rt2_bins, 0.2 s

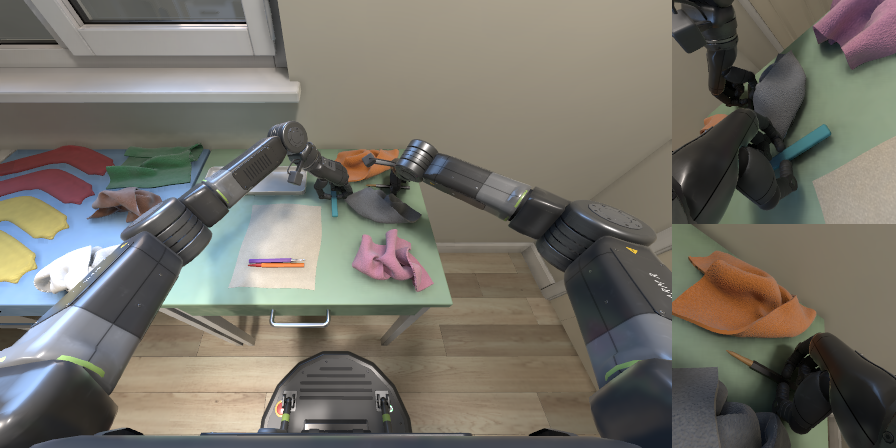R 641 -174 756, 0 0 -100, 99 -16 0, 1, tips 17 35 106, 19 56 108, 7 45 64, -10 42 58, -22 41 52. L 588 6 768, 0 0 -100, -5 100 0, 4, tips 18 -33 106, 18 -60 108, 6 -44 65, -10 -42 57, -22 -42 52. Base. Head 0 48. Camera 130 -1 1291, 58 0 -82, 0 -100 0

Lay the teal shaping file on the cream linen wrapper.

0 128 128 128 128 128 128 255 128 128 128 128 128 128 128 128 128 128 128 128 128 128 128 128 128 134 128 128 128 255 128 128 128 128 128 128 128 128 128 128 128 128 128 128 128 128 128 128 128 128
